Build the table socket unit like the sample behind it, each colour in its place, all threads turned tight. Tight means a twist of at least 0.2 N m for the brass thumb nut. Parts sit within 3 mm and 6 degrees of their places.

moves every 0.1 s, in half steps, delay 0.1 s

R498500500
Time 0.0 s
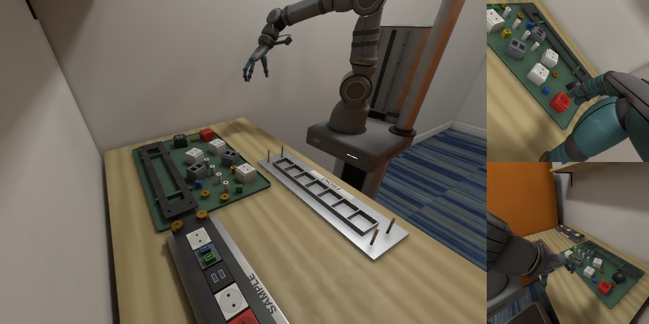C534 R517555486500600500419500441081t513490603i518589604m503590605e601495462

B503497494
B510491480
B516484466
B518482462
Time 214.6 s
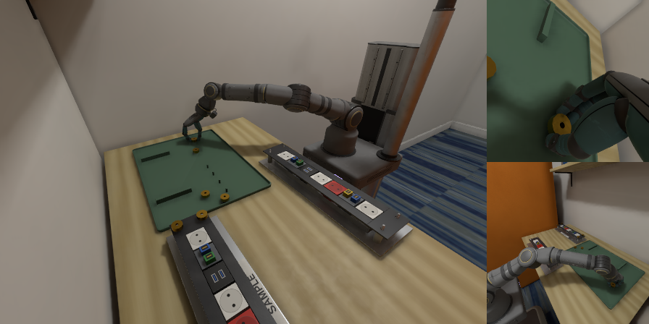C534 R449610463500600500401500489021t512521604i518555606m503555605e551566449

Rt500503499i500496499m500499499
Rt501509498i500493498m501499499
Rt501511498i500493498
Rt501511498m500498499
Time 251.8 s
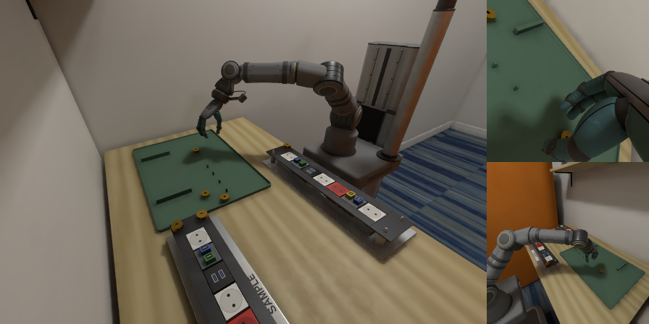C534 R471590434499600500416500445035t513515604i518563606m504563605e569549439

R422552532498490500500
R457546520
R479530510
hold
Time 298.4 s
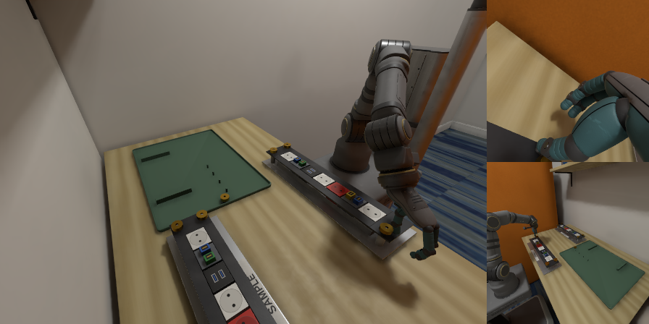C534 R583598322501600496524495403040t518514605i518567605m504566605e603530418

R462500513t493501499
R468500526t494497500
R481500532t495494501
R492502536t497491501
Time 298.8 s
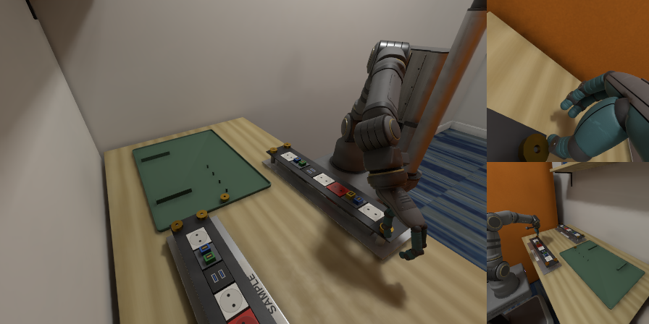C534 R578598323501600495524495403033t511521603i518567605m504566605e602531417

R506502534t500490501
R517502528t503490501
R525500518t505492501
R530498507500500500500t507495501
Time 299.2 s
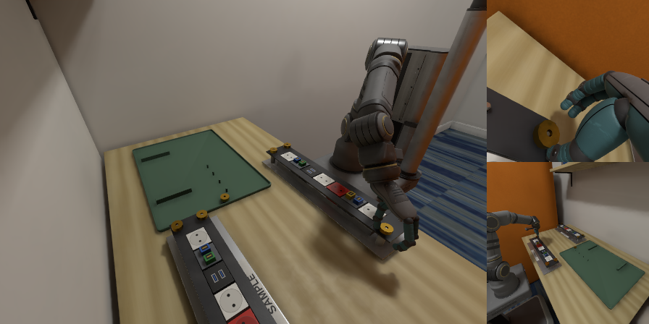C534 R578599328501600495524495403043t507511604i518567605m504566605e602529421

R528498495t506499500
R524500484t506502500
R516500475t503503500
R509500468t502505500
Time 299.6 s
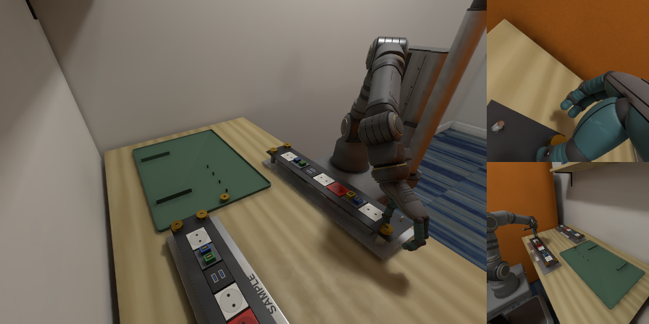C534 R583599327501600495524495403049t515505604i518567605m504566605e603529422

R494500466t500506500
R479498471t498507500
R467500483t496507500
R459500497t493506500
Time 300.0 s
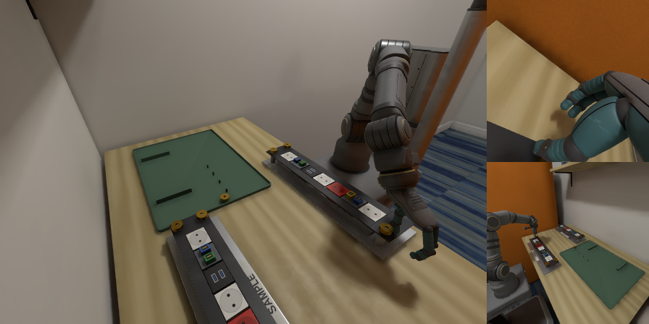C534 R583599322501600496524495403043t520511605i518567605m504566605e603530418

R462500513t491502500
R468500526t491498500
R479502534t492494500
R492502536t495490500
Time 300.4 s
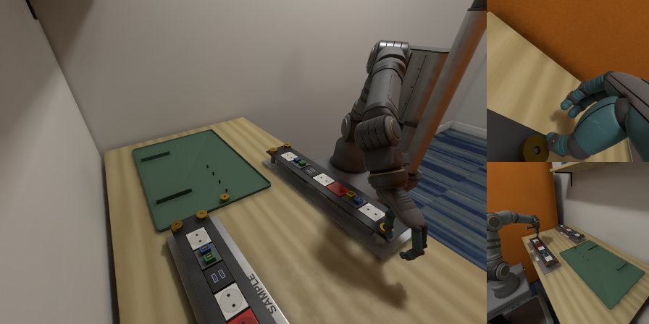C534 R578598324501600495524495403031t511523603i518567605m504566605e602530418

R504502534t498487501
R513502530t501485501
R512502532506500501500t504487501
R503502532511500502500t506493501
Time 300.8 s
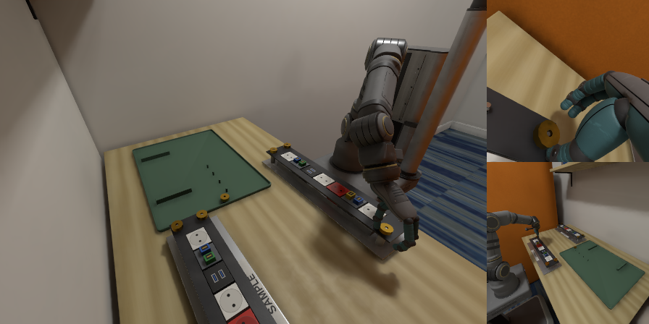C534 R578599328501600495524495403044t506510604i518567605m504566605e602529421

R497502527511500502500t505499500
Rt503504500
Rt501505500
Rt501504500
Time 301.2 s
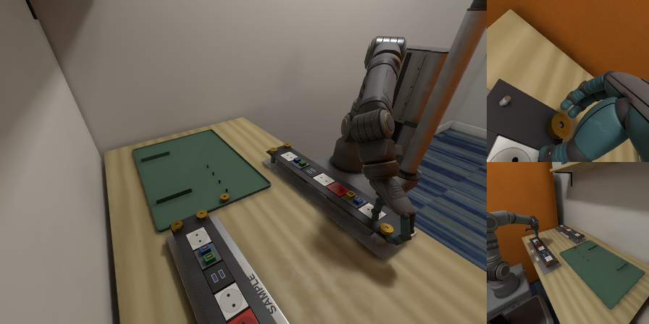C534 R579599332500600500524500403045t512509604i518567605m504566605e603529423

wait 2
R500498500500488500500t500501500
R500498500500474500500
R500498500500464500500
R500500500500460498500
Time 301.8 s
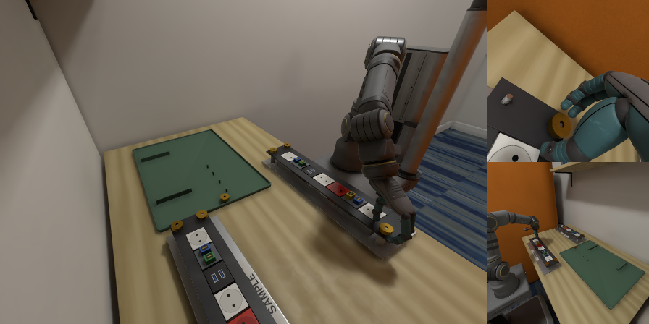C534 R579599332500600500529500404042t513512604i518567605m504566605e602529422

R500500500500458498500
R498500500500454498500
R498500500500432500500
R498500500500406500500e470538430
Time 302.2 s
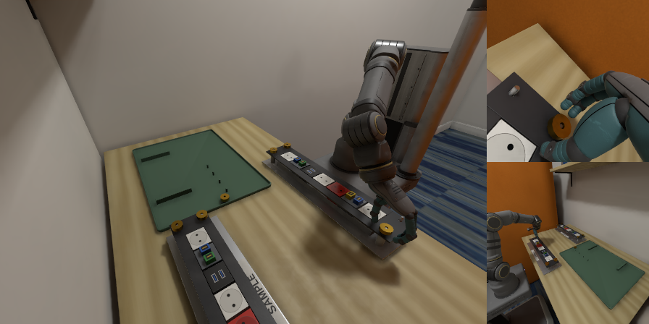C534 R579599332500600500550500413042t513512604i518567605m504566605e600530418

R498500500500388500500
R498500500500378498500t500503500i500497500m500497500
R498498502500374498500i500498500m500499500
R499498504500380498500t501512498i500492499m500496499
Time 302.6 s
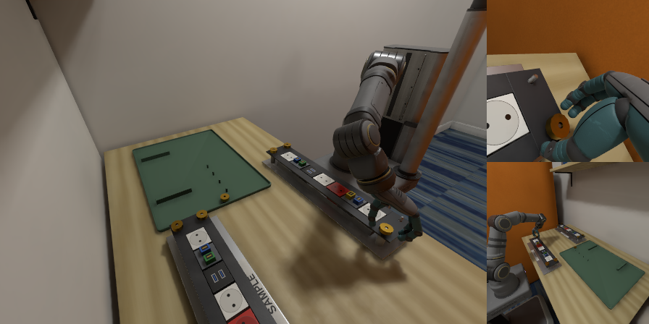C534 R579599331499600500588501452041t513512604i518566605m504566605e595537407

R499500504502412498500t500503500i500497500m500497500
R499500504502450498500t500509499i500493499m500496500
R498498502t499497501i500501501m500499501
R498498502t500499500i500498500m500498500
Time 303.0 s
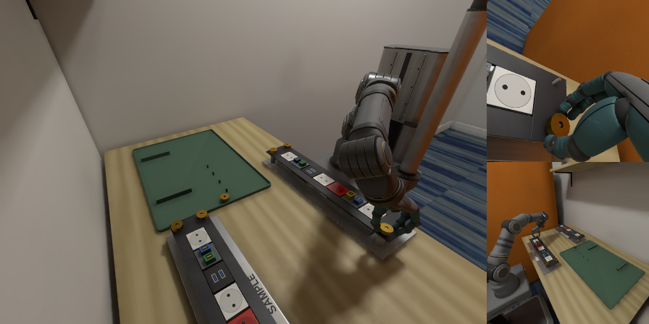C534 R579599332500600500600500505028t513520604i518559605m504561605e589548396

Rt500497500i500496500m500495500
hold
Ri500495500m500495500
Ri500496500m500495500
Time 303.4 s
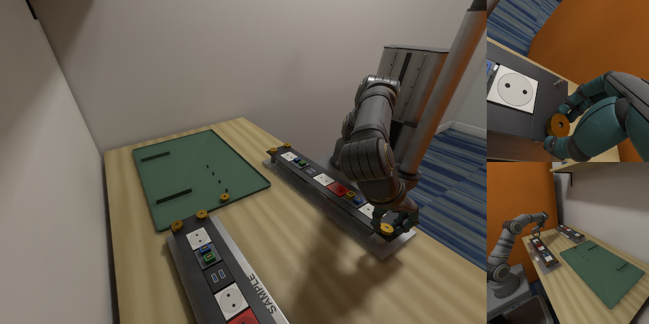C534 R579599332500600500600500507027t513518604i518556605m504558605e589548396

Ri500496500m500495500
Ri500501500m500495500
Rm500495500
Rt500504500i500496499m500499499
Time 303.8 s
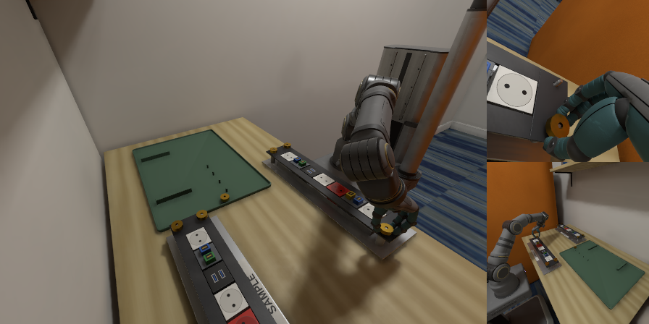C534 R579599332500600500600500506024t513517604i518555605m504552606e589548396

Rt501513498i499490497m500497498
Rt502522494i499484495m500493496
Rt503527490i499481492m500491495
Rm500491496
Rt503526490i499480492m500490496
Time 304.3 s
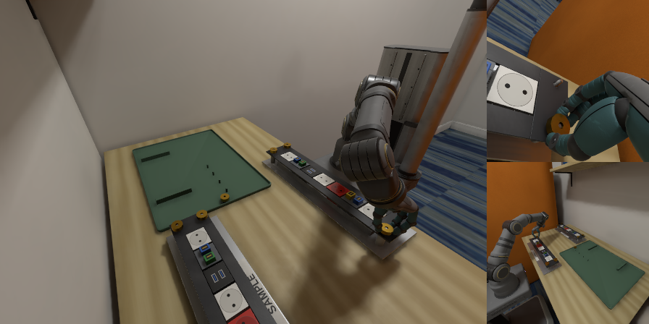C534 R579599332500600500600500506018t513522604i518553605m503551604e589548396

R498498500498506500500
R498498502498540500500t503523492i497482493
R498498502500580500500t504519494i494486494m501493497e529444552
R499498504500612500500t506521493i494483493
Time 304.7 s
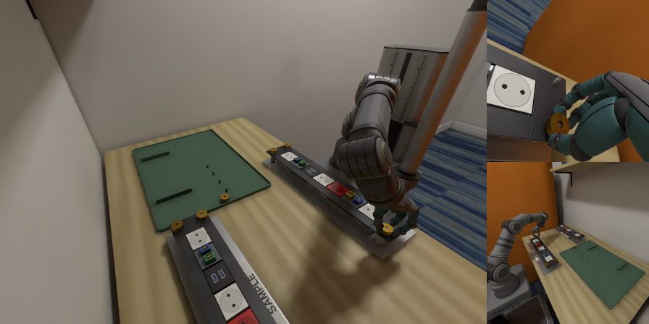C534 R579599331500600500600500496015t510523603i521552605m502549604e589547397

R498498502500628500500t507524491i497481492m501493497
R497498505500634500500t506526490i498480491
R499498504500636500500
R499498504500636500500i497480491
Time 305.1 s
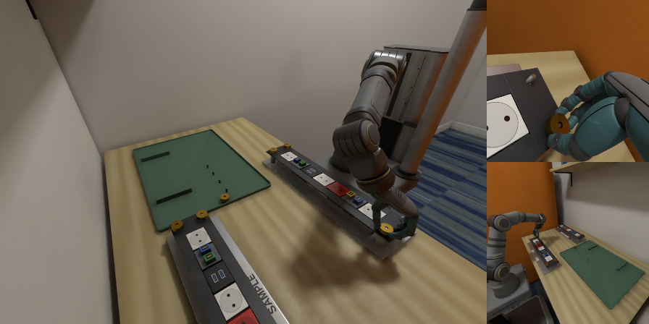C534 R579599331499600501576501435016t511522604i516553605m502549604e596535409

R497498505498636500500
R497500505498628500500
R497500507498618500500
R499498504496596501500
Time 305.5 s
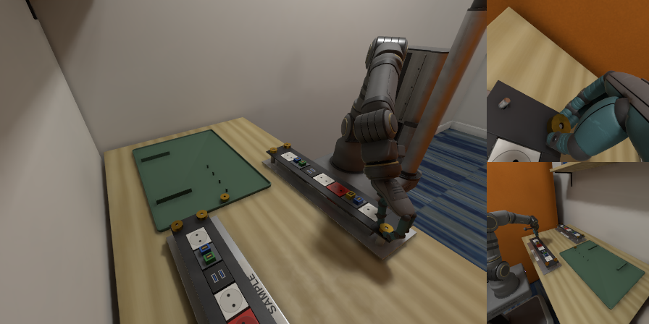C534 R579599331500600502514502401017t512523604i514553605m502550605e603529423

R499498504496562501500
R498498502
hold
hold
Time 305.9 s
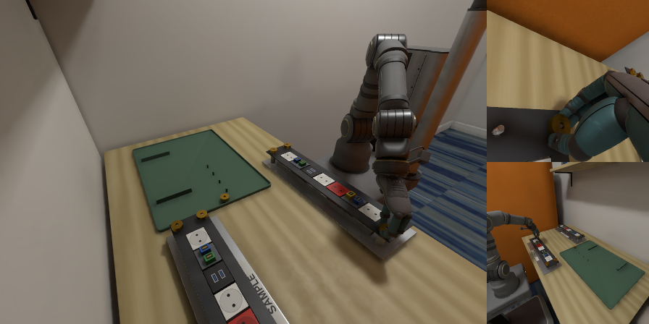C534 R579599331500600500480500402017t511523603i514554605m502551605e605527428

hold
R499498504500502500500
hold
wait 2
R499500504502528500500t506529488i502475489m502489495
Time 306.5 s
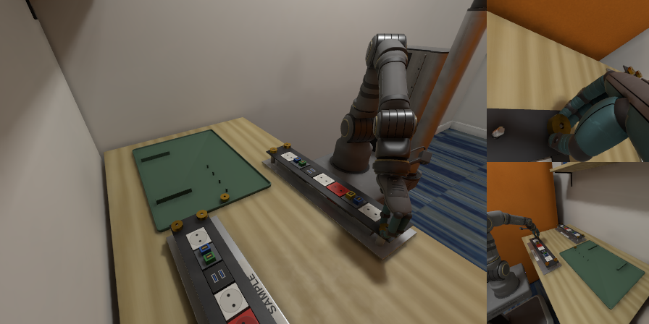C534 R579599331500600500479500402017t510523603i514554605m502551605e605527428

R499500504500550500500t507535483i502471486m502486494
R499498504500550500500t508536482i500470485m501486493
Rm500485493
R501498504500516500500i497472485
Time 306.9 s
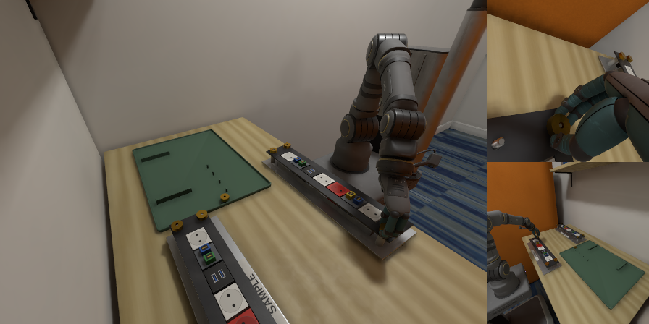C534 R579599331500600500462500407016t508524603i519552605m503552605e606527429

hold
Rt512535481m503488494
hold
hold
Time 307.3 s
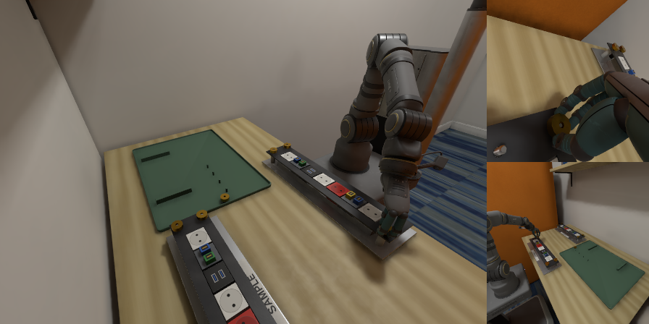C534 R579599332500600500456500410014t507525603i520552605m502550605e606527429

R502498502500520500500t514534482i497471484
R502498502500538500500
R502498502500554500500
R502498502500558500500
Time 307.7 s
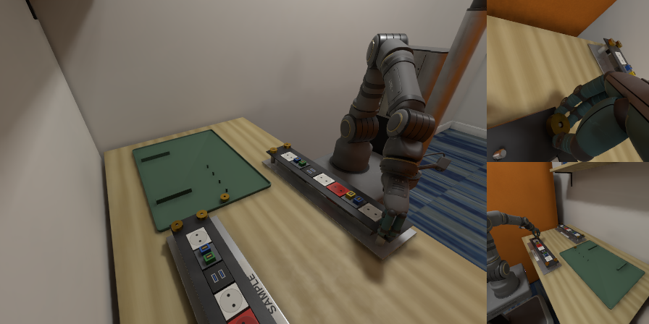C534 R579599332500600500449500414014t507525603i520552605m503550605e606527428

R502498502500546500500t516534482
hold
hold
Rt518534482i497472485
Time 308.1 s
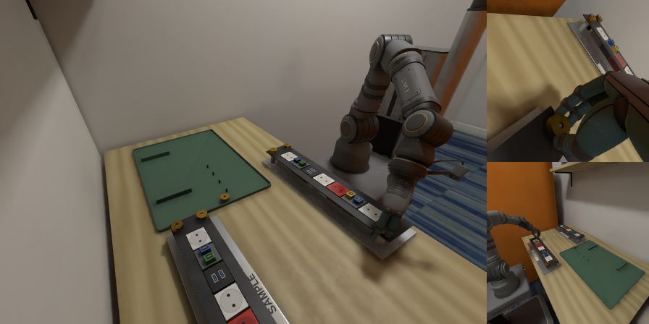C534 R579599332500600499429500429014t506525603i520552605m504551605e608528426

hold
Rt519534481i497471484
Rt516527488i497477489m500490495
Rt506510498i498492498m500496499
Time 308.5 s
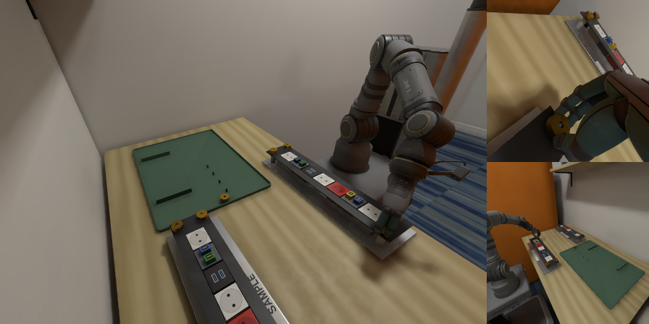C534 R579599332500600499428500430014t506525603i520552605m504551605e608528426

Rt499500500i500501500m500501500
Rt500499500i500501500m501501500
Rt500498500i500501500m501501500
Rt501498500i500501500m501501500
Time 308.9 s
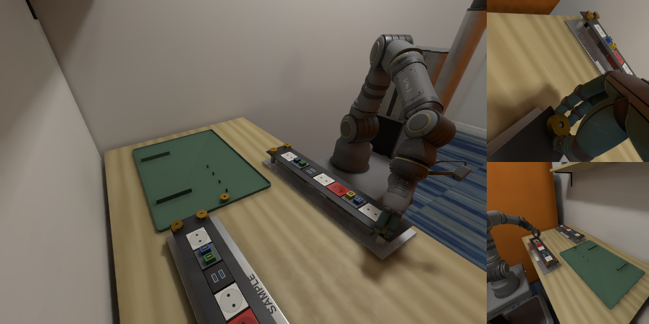C534 R579599332500600499428500431018t505523603i520555606m503553606e608528426

Rt502495500i500504499m500505499
Rt504490501i499511499m500512499
Rt505492501i499511499m500513499
Rt505495501i498506500m500508500
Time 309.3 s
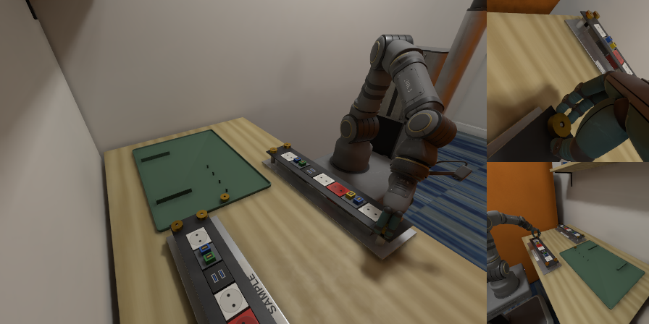C534 R579599332500600500428500431028t507518603i520560605m503559605e608528426

Ri498501500m500501500
Ri499499500
hold
R498498502i500499500
R498496502t501501500
hold
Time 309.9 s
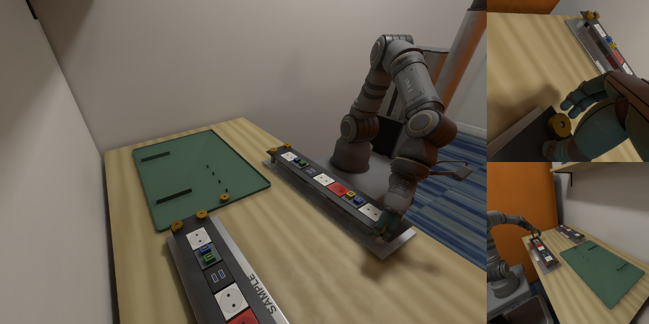C534 R579599332500600500428500431039t512513604i518565605m503565605e608528426

R498492500500502500500
R489472504500508500500
R475452510500516500500
R445450524500528500500
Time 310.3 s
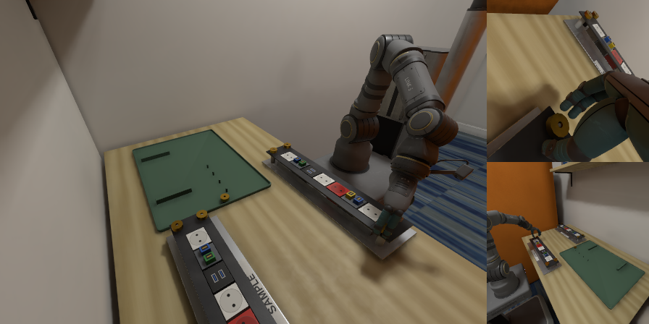C534 R579598332500600500427500432038t513514604i518565605m503565605e608528426

R417462537500538500500
R396480544500546500500
R386490548500550500500t500501500i500498500m500498500
R381496551500550500500t501507500i500495500
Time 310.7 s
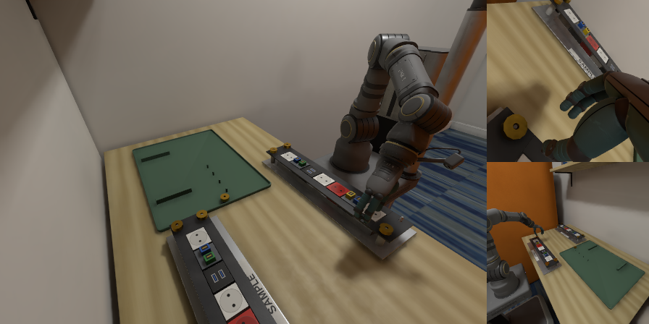C534 R566591337500600500414500449038t513514604i518565605m503565605e606527427

R381500553500552500500t500501500i500499500
R381500553500552500500t500509499i500495499m500497500
R381500551500552502500t500498500i500502500m500500501
R381500551500550502500e492514455
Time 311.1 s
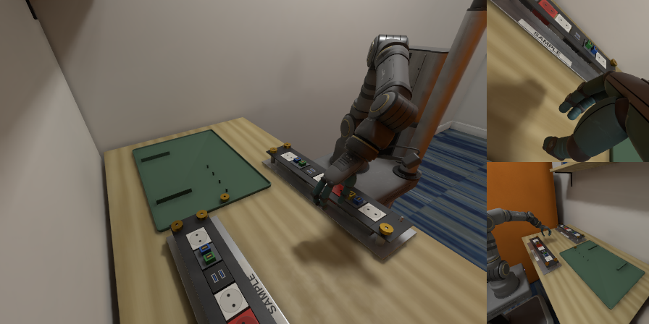C534 R550591344501600500404500471031t513518604i518561605m503563605e605528425

R381500551500550502500m500501500
R381498551500550500500
R381498553500552500500
R381498553500552500500
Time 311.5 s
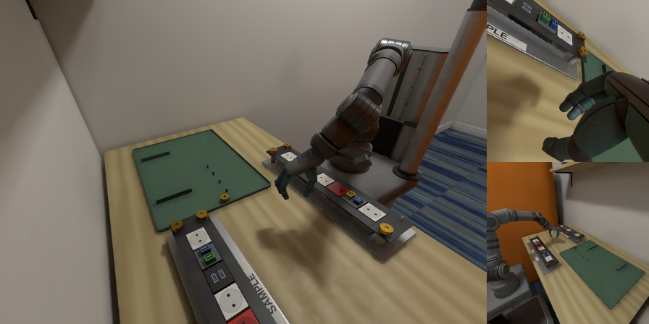C534 R529591353500600500400500502035t513516604i518563605m503563605e602531415

R381498553500552502500
R381500551500550502500
R381500551500550502500
R381504551500550500500
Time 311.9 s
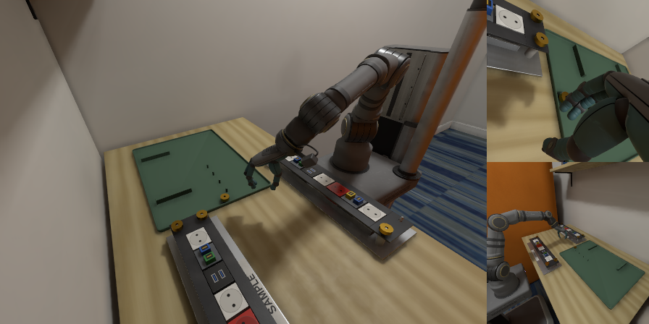C534 R513591360500600500404500527035t513516604i518563605m503563605e597536408

R387510550500550500500
R402528543500546500500
R423542536500540500500
R451536523500528502500
